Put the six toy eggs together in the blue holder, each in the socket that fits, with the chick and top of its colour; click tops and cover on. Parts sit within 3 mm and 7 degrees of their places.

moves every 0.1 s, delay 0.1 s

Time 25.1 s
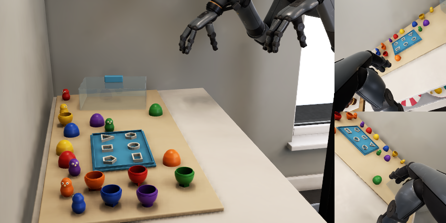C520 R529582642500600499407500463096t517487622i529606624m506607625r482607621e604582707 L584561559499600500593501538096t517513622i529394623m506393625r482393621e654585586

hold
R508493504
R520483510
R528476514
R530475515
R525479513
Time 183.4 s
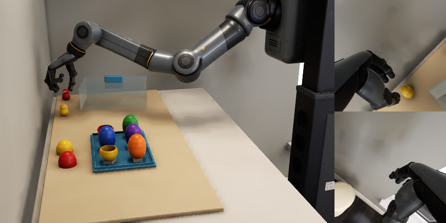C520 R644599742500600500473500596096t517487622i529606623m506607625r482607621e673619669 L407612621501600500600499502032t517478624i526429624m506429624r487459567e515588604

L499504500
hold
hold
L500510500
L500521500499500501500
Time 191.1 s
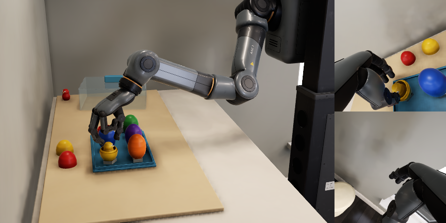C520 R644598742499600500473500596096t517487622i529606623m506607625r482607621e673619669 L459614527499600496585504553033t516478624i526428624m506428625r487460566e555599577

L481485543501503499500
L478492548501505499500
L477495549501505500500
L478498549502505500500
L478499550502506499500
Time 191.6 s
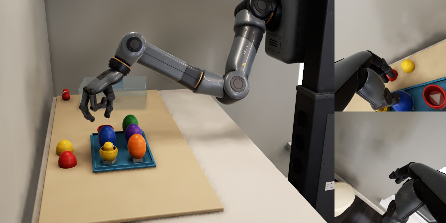C520 R644599742500600500473500596096t517487622i529606623m506607625r482607621e673619669 L448608552499600497588503547033t516478624i526428624m506428625r487460567e547601583

L478500550501506499500
L478500549501506499500
L478500549502506500500
L478500550501506500500
L479500550500506500500e482497513
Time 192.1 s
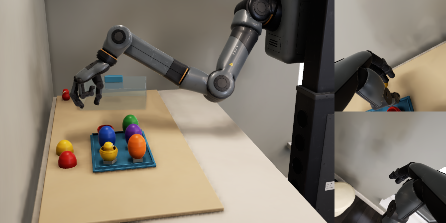C520 R644599742500600500473500596096t517487622i529606623m506607625r482607621e673619669 L437608576500600500593500538033t516478624i526428624m506428625r487460567e539601589

L479500550500506500500e482496513
L479500549501505500500
L478500549501505500500
L478500549500506500500
L478501550500506501500
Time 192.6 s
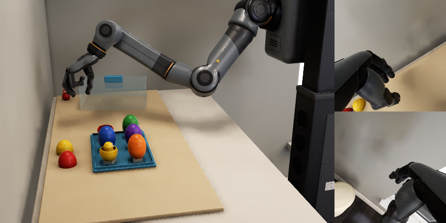C520 R644599742500600500473500596096t517487622i529606623m506607625r482607621e673619669 L425608604500600500596500528033t516478624i526428624m506428625r487460567e528599598

L478501550500506501500
L479501550500506500500
L479502549501506500500
L479502549501505501500
L479502549500505501500
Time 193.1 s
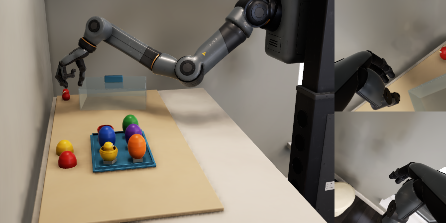C520 R644599742500600500473500596096t517487622i529606623m506607625r482607621e673619669 L412609635501600500599499516033t516478624i526428624m506428625r487460567e515592615

L478503549500506501500e482482527
L479504548501506501500e484481528
L481505543501505501500e486482529
L485506535501504500500
L489507527501503500500
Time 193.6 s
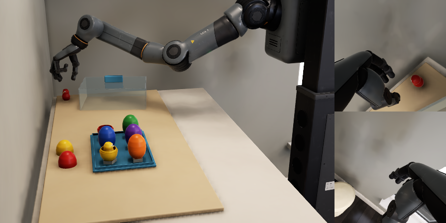C520 R644599742500600500473500596096t517487622i529606623m506607625r482607621e673619668 L402610658500600499600500507033t516478624i526428624m506428625r487460567e508584628

L493506517500502501500
L497503507
hold
L500500500
hold
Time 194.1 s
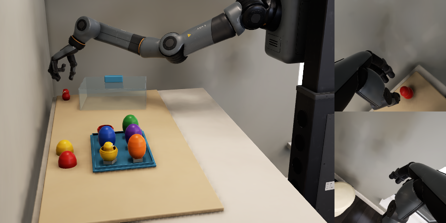C520 R644599742500600500473500596096t517487622i529606623m506607625r482607621e673619669 L398613666500600499600500504033t516478624i526428624m506428625r487460567e506580635

hold
L500511501
L500521502
L500526502
L500525501
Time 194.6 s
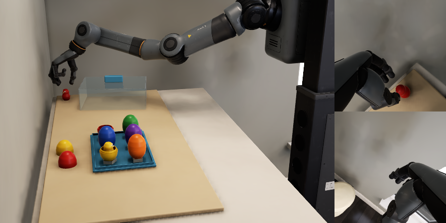C520 R644599742500600500473500596096t517487622i529606623m506607625r482607621e673619669 L398619667500600500600500504033t516478624i526428624m506428625r487460567e506581635

L500520499
L500513499
L501506500
L501502500
hold
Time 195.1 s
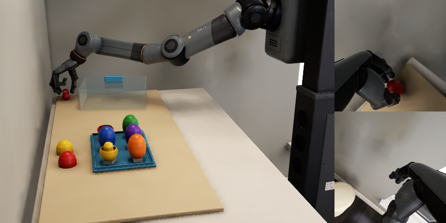C520 R644599742500600500473500596096t517487622i529606623m506607625r482607621e673619669 L398627667500600500600500504033t516478624i526428624m506428625r487460567e507582636

hold
Lt500495500i500504500m500505500
hold
Lt500495500m500505500
Lt500496500i500504500m500505500
Lt500496500i500504500m500505500
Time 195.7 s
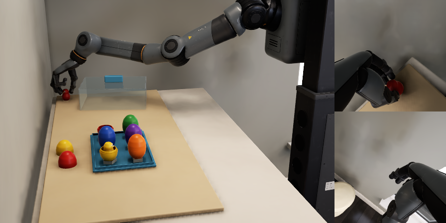C520 R644599742500600500473500596096t517487622i529606623m506607625r482607621e673619669 L398627667500600500600500504024t516473624i525432624m506433625r487460567e507582636

Lt500501500m500505500
Lt501498499i500499500m500501499
Lt501493498i500501499m500502498r500500499
Lt501488497i500503499m500503498r500500497
hold
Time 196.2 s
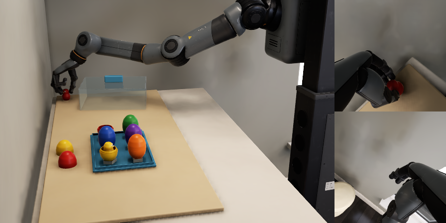C520 R644599742500600500473500596096t517487622i529606623m506607625r482607621e673619669 L398627667500600500600500504021t517472623i525433624m506435624r487460566e507582636

L500499500t500491498r500500497
L500497500t500492498m500505498r500500497
L500492500
L501484499t501492498r500500497
L504475494
